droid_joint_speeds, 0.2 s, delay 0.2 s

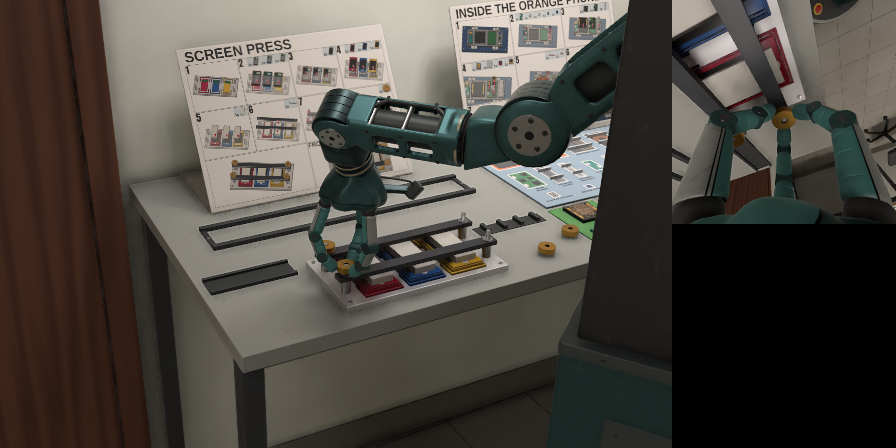R joints -94 35 55 -30 -91 -88, 71 489 922, -18 0 -98, -98 -4 18, 24, tips 0 -20 152, 17 10 151, -18 10 152. Torso joints 822. Base. Camera -969 -28 1596, 79 40 -46, 46 -89 1

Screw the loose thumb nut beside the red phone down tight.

[0.06, 0.20, -0.37, 0.59, -0.56, 1.84, 0.94, 0.000, 0.000, 0.000, 0.000, 0.000, 0.000, 0.000, 0.000, 0.000, 0.000, 0.000, 0.000, 0.00]
